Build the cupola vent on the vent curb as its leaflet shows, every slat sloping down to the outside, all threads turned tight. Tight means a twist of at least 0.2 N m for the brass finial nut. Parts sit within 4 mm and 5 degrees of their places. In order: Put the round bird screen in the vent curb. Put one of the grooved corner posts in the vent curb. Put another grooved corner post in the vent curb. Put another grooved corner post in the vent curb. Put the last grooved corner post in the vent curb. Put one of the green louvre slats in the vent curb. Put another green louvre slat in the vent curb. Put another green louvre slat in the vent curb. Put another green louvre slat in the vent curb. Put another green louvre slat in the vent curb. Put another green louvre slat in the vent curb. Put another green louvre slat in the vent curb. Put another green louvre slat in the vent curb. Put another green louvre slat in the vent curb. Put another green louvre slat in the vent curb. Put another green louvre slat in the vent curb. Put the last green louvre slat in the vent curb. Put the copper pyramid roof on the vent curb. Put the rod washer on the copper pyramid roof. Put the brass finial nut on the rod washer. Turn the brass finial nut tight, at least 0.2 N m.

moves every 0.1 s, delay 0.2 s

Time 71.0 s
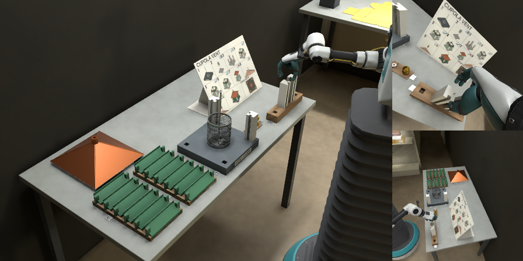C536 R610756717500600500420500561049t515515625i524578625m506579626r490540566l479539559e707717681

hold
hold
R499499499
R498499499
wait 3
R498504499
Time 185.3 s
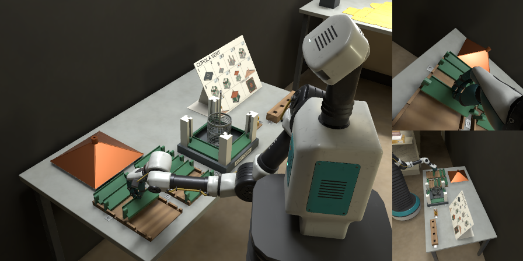C536 R449786547500600500421500561000t515540624i524554625m506553625r490540559l479540554e545736508

hold
Rm500494497r499501499l500501498
hold
R501497500500499500500
R501492505500498501500t501512496r500501499
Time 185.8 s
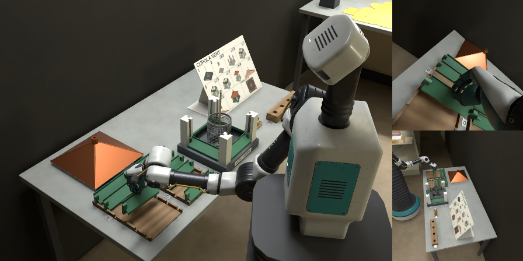C536 R449783547500600500421500561000t515540624i524554625m506553626r490541557l478541552e545735508

R502485513500496501500
R504475526499492502500
R505465536499489503500
R506457543500486503500
R506454543501484502500
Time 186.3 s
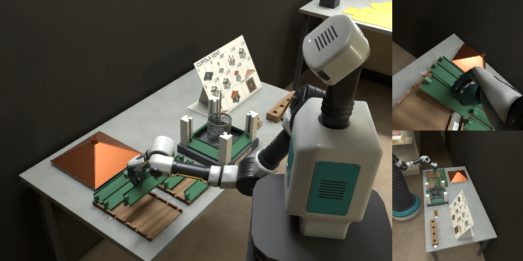C536 R450777555498600499416499554000t515540624i524554625m506553625r490542556l478542551e547735514

R507451543502483501500
R509451541503482501500
R510452538504482500500
R510455534504483499500
R508466525503487499500i499496499r500501500
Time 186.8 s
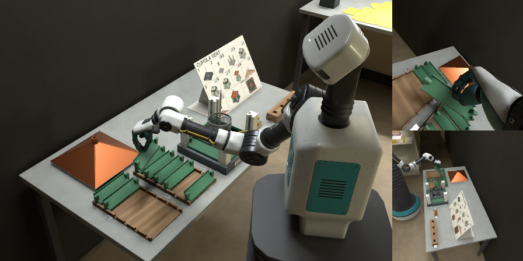C536 R454754578495600502404495527000t515540624i524554625m506553625r490542556l478542551e551727540

R506477516502491499500
R503488507
hold
R501498499500500500500
hold
